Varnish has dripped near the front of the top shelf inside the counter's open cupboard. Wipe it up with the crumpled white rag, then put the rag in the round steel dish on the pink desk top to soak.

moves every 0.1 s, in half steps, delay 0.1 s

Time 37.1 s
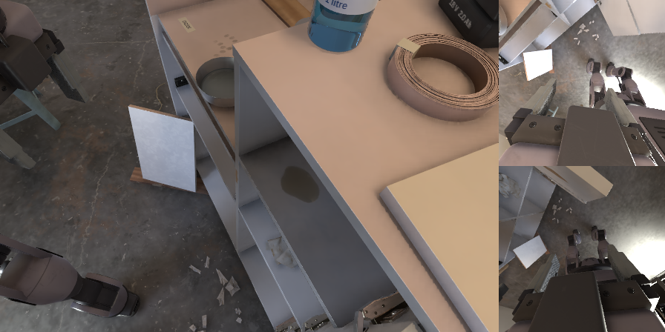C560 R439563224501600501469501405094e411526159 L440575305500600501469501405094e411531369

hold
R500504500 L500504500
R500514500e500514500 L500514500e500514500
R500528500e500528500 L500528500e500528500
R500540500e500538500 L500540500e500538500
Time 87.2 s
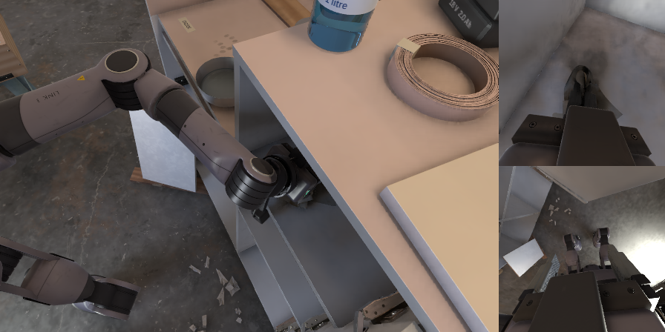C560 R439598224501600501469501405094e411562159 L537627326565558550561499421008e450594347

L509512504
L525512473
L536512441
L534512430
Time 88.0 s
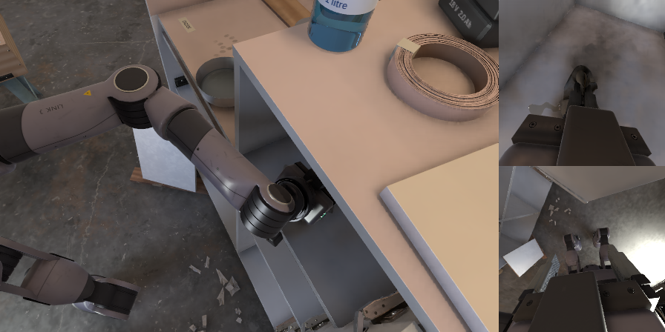C560 R439598224501600501469501405094e411562159 L542627315564557551562500422008e455595337

L471512564
L475512576
L484512569
L497512542
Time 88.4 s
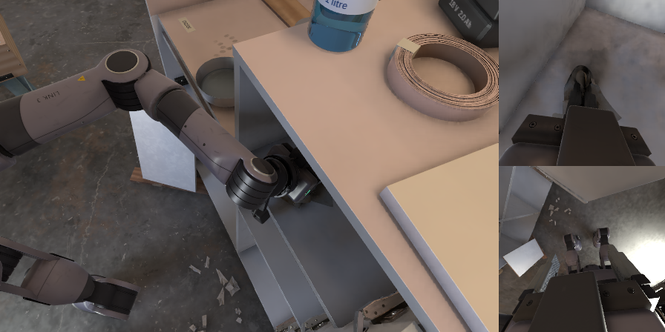C560 R439598224501600501469501405094e411562159 L537627326565558550561499421008e450595347

L509512504
L518512466
L524512434
L520512422
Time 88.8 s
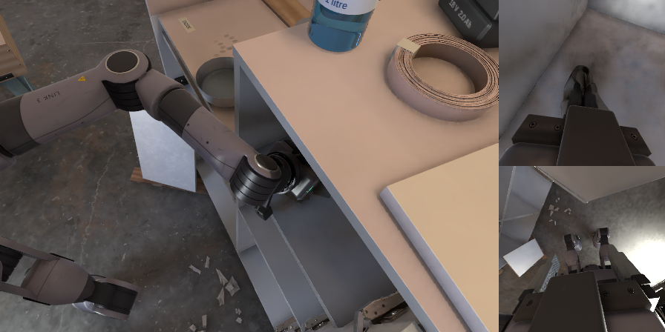C560 R439598224501600501469501405094e411562159 L539627325564558551562500422008e450595347

L514512432
L506512462
L497512501
L490512537
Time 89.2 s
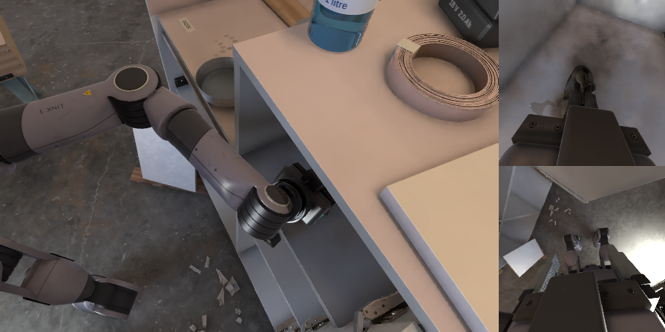C560 R439598224501600501469501405094e411562159 L542627315564557551562500422008e455595337

L483512571
L481512581
L482512568
L487512544
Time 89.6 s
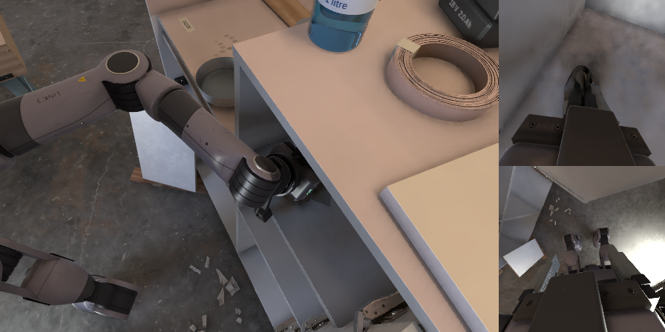C560 R439598224501600501469501405094e411562159 L538627327565558550561499421008e450595347

L493512523
hold
hold
hold
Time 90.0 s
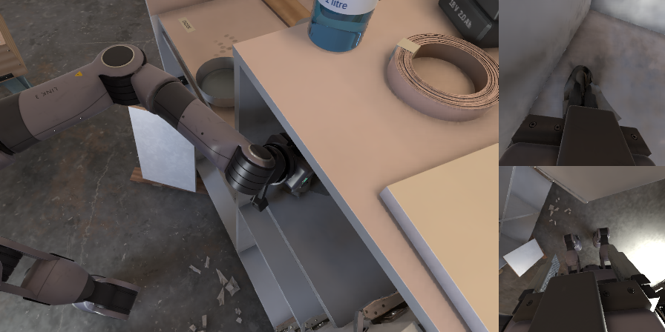C560 R439598224501600501469501405094e411562159 L537627331565558550561499421008e447595350

L493512508
L461512517497492507500
L434514521496488511500
L461514502496492509500
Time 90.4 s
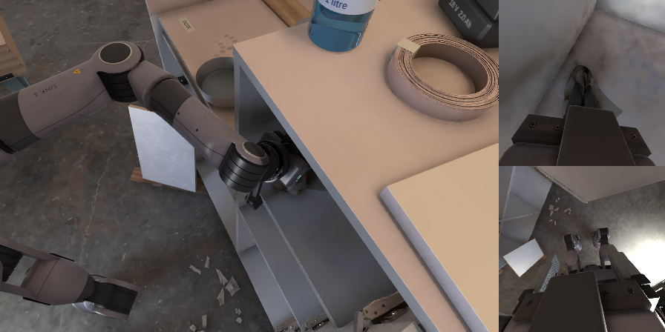C560 R439598224501600501469501405094e411562159 L532627332562559551564499423008e446595352

L507514477
L534514462498498506500
L538514463
L514512492
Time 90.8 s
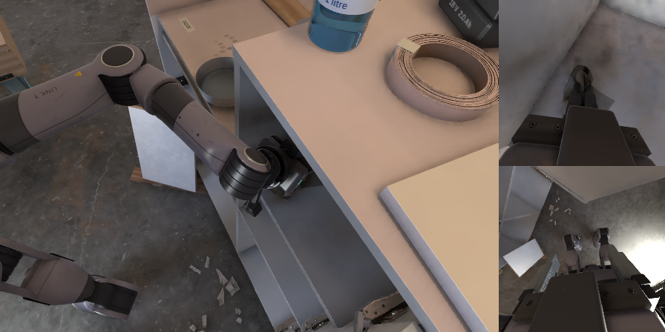C560 R439598224501600501469501405094e411562159 L533627328559561553566501425008e447595350

L485512522
L467512541
L466512538
L492512510
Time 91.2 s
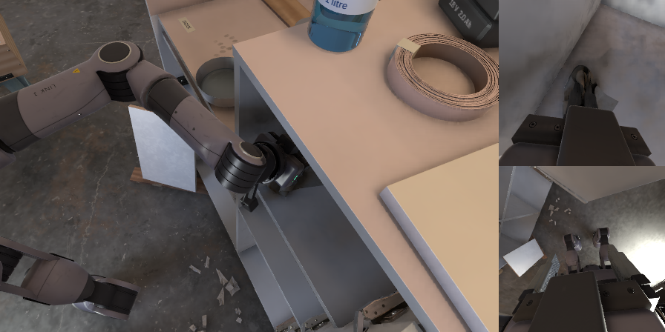C560 R439598224501600501469501405094e411562159 L530627332560561551565500424008e446595352

L522512483
L535512464
L532512463
L505512487
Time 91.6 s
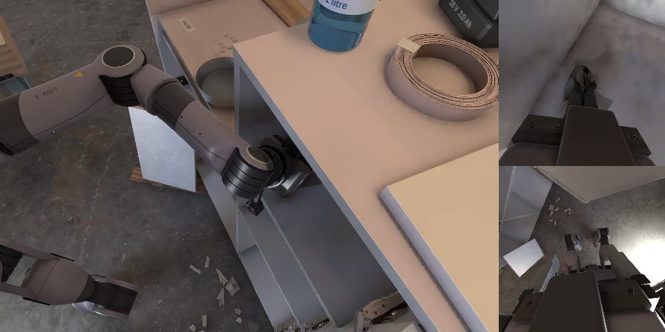C560 R439598224501600501469501405094e411562159 L533627329559562553566501425008e448595350

L475512516
L460512536
L466512538
L500512515
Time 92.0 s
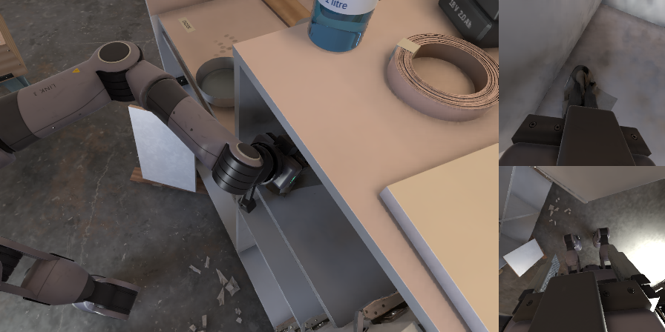C560 R439598224501600501469501405094e411562159 L529627332560561551565499424008e445595353

L532512489
L546512471
L537512465
L501512486
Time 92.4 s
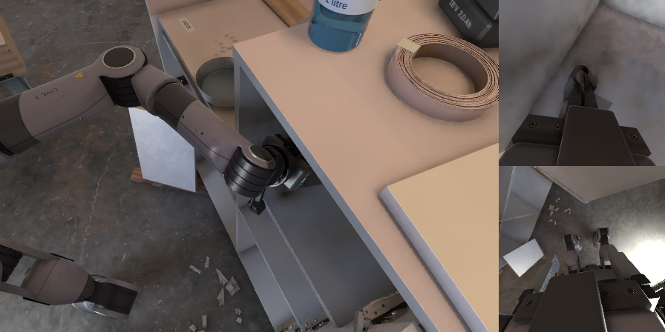C560 R439598224501600501469501405094e411562159 L534627329558562553567501425008e448595349

L466512510
L449512532
L459512533
L497512514
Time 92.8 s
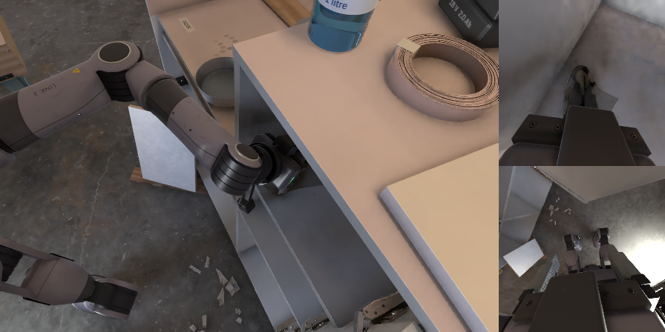C560 R439598224501600501469501405094e411562159 L528627331560561551565499424008e445595353

L534512490
L553512474
L548512471
L508512490
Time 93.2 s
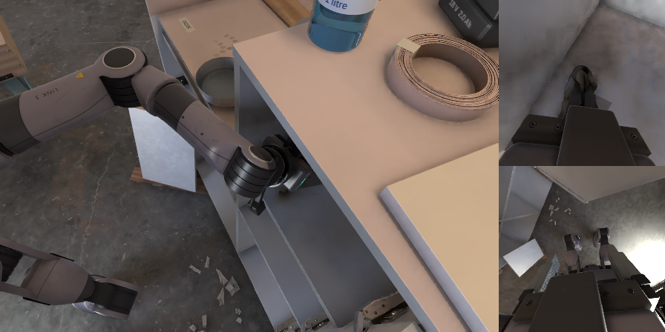C560 R439598224501600501469501405094e411562159 L535627329558562553567501425008e448595349

L469512514
L446512528
L448512529
L486512508
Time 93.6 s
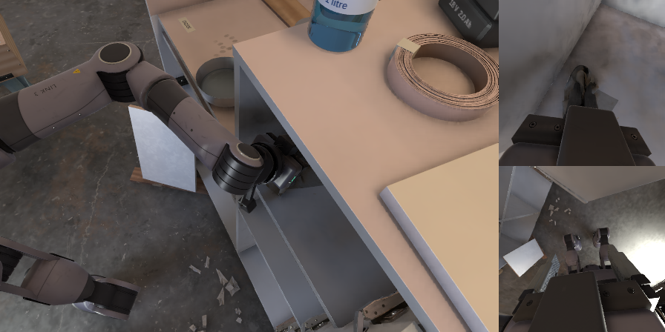C560 R439598224501600501469501405094e411562159 L528627331560561551565500424008e445595352

L529512486
L554512472
L557512464
L537514439494502509500
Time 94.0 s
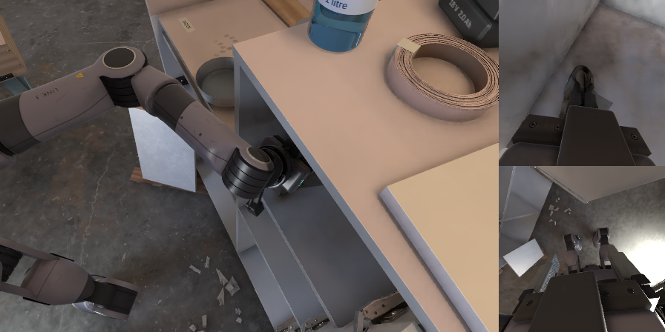C560 R439598224501600501469501405094e411562159 L534627329558562553567501425008e448595349

L514514409489504513500
L504514390487506516500
L501514389486506518500
L500514390486504518500
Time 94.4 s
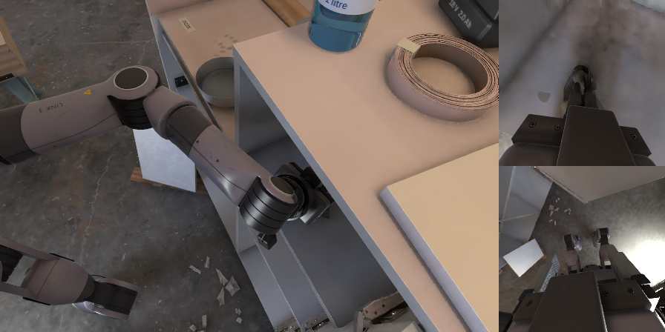C560 R439598224501600501469501405094e411562159 L538628310554570547565501424008e456595337

L500514397488504515500
L498514433492502510500
L500514472
hold
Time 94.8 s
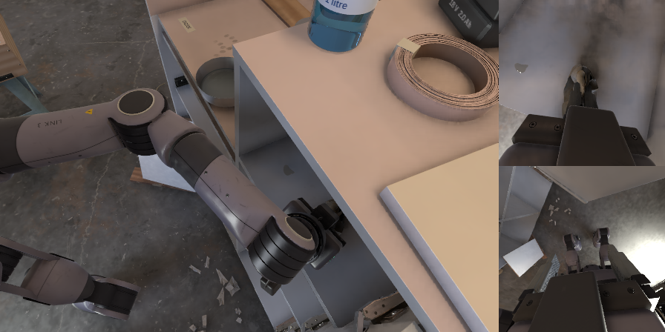C560 R439598224501600501469501405094e411562159 L537628294550576542564501423008e461594323

hold
hold
hold
hold
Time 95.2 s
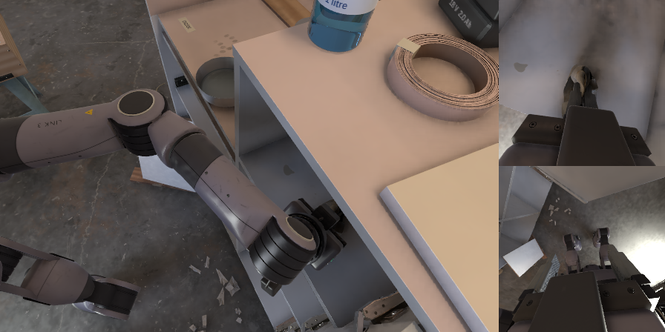C560 R439598224501600501469501405094e411562159 L538628294549576542564501423008e461593323

hold
hold
hold
L501512498
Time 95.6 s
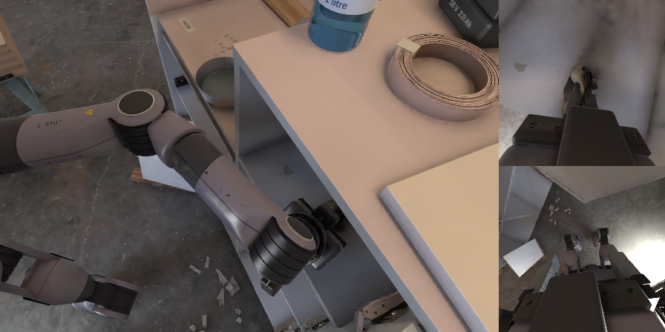C560 R439598224501600501469501405094e411562159 L538628294549576542564501423008e461593323

L511512528503502497500
L521512566508502490500
L528510594511500487500
L528510599513498488500
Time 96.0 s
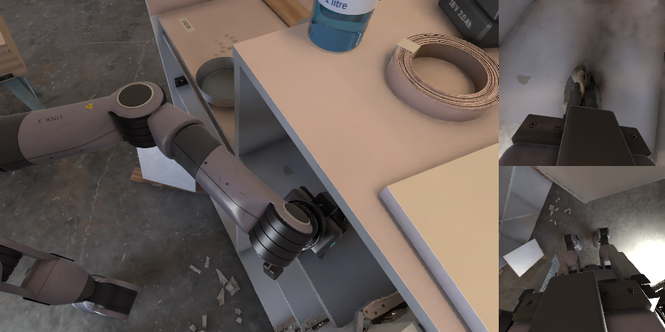C560 R439598224501600501469501405094e411562159 L540628302554572543563500422008e459594327

L516510590514498486500
L500510577514498486500
L477510575511498489500
L462510580507498492500
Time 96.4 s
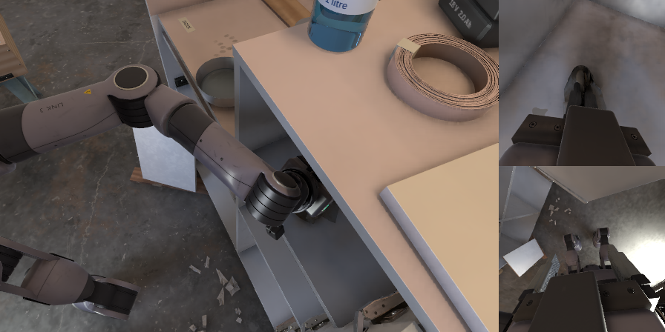C560 R439598224501600501469501405094e411562159 L542627319562561550563500422008e455595338

L458512580505500498500
L463512572
L464512544
L461512513
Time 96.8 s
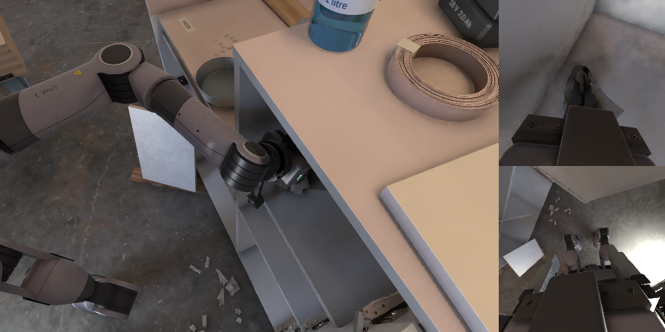C560 R439598224501600501469501405094e411562159 L534627334564558551562500422008e446596352

L468514488
L482514476
L505514476
L527512487
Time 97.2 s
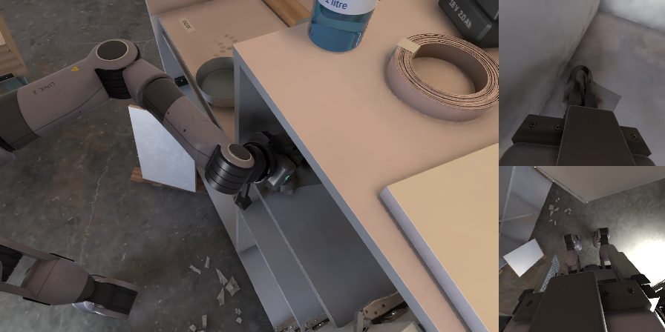C560 R439598224501600501469501405094e411562159 L529627331564557552563500423008e443596355

L532512506
L525512525
L504512527
L481512521
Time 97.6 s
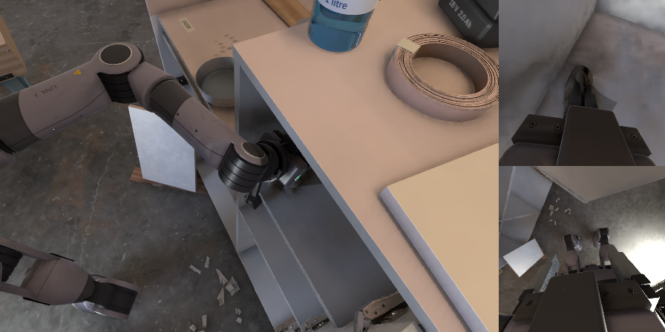C560 R439598224501600501469501405094e411562159 L534627333563558551563500422008e445596352

L469512503
L469512486
L488512476
L511512477
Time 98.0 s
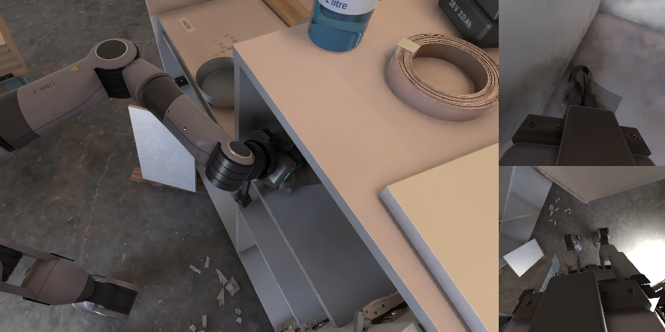C560 R439598224501600501469501405094e411562159 L529627332564557552563500422008e443596355

L528512489499500504500
L535512509
L520512525
L499512530
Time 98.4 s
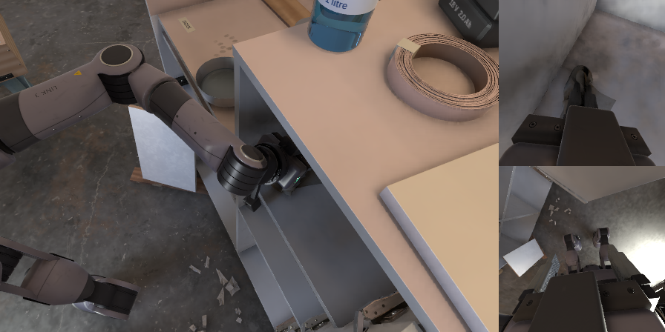C560 R439598224501600501469501405094e411562159 L534627332563558552563500422008e446596352

L478512519
L466512500
L475512482
L494512472
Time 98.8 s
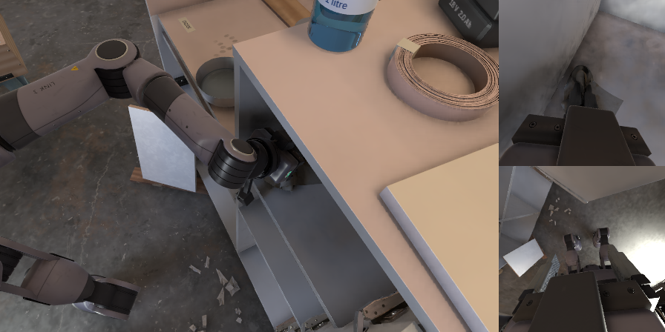C560 R439598224501600501469501405094e411562159 L529627334564557552563500422008e443596355

L515512478
L533512493
L532512512
L517512528
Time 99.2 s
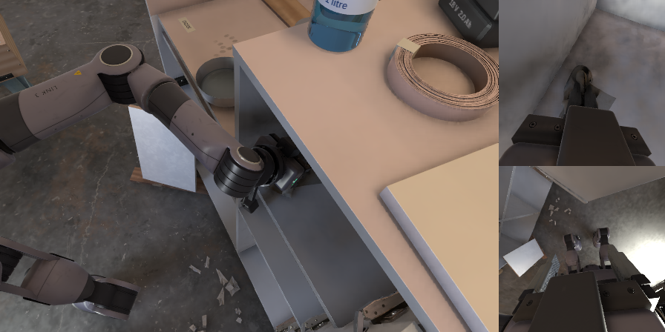C560 R439598224501600501469501405094e411562159 L533627331563558552563500423008e446596352

L494510526
L478510513
L501512481
L540512447
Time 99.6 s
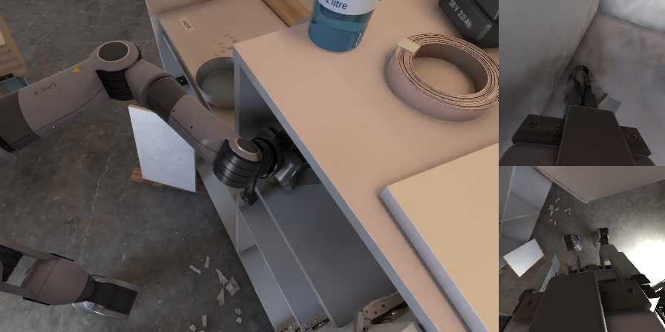C560 R439598224501600501469501405094e411562159 L532627334564557551563500422008e444596354

L559512420
L557512415
L536512413
L515512407
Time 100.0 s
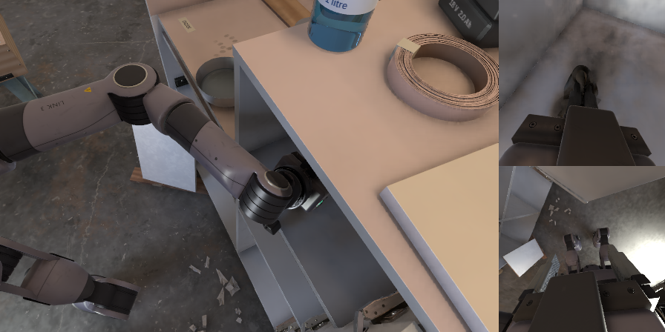C560 R439598224501600501469501405094e411562159 L542627319563558552564501423008e454596340

L502512402
L497512404
L496512432
hold
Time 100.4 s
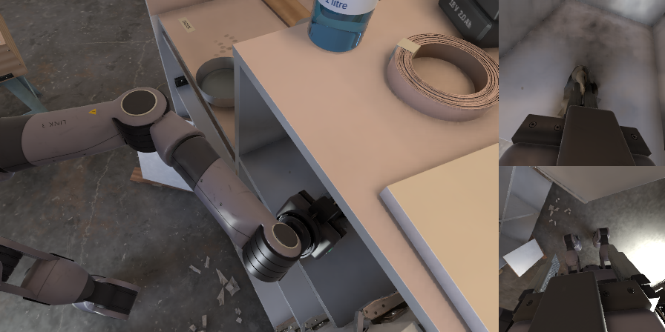C560 R439598224501600501469501405094e411562159 L543627300563557552563500423008e460596326

L501512492
hold
hold
hold
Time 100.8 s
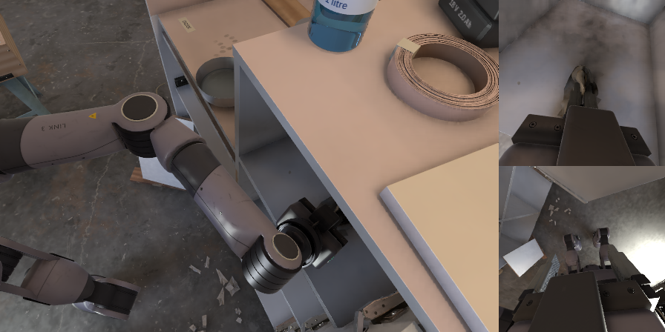C560 R439598224501600501469501405094e411562159 L543627299563557552563500423008e460596324

L500512500
L492512536497500503500
L481512581496498505500
L474512610
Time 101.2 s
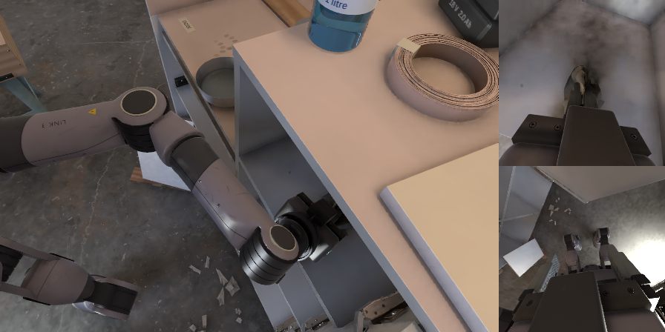C560 R439598224501600501469501405094e411562159 L542627303563558551563499422008e460596327

L470512609
L468512599
L467512590
L468514576
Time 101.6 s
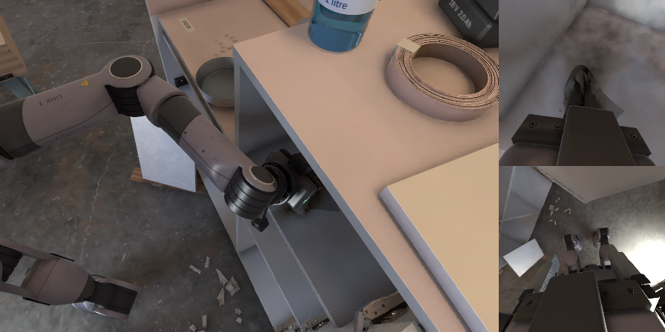C560 R439598224501600501469501405094e411562159 L535627324563559551563499423008e451596345

L472514560
L486514525
L500514489
L506514462
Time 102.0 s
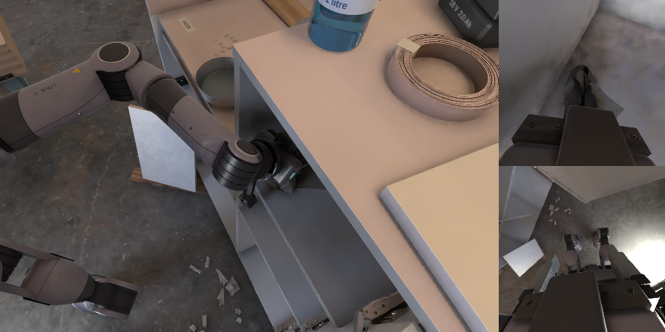C560 R439598224501600501469501405094e411562159 L531627333562559552564499423008e444596354

L507514454
L497512480
L487512512
L482512534
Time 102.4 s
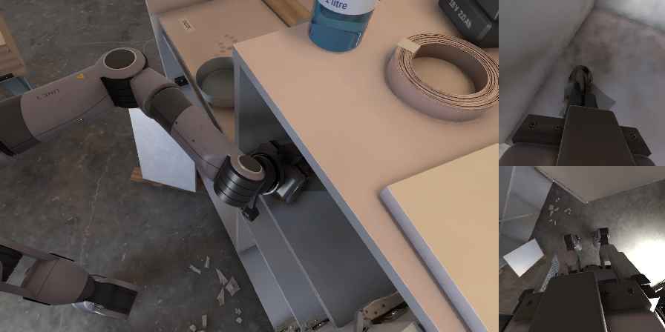C560 R439598224501600501469501405094e411562159 L531627327563559551564500423008e447596350

L485512544
L505512526
L528512500
L538514480
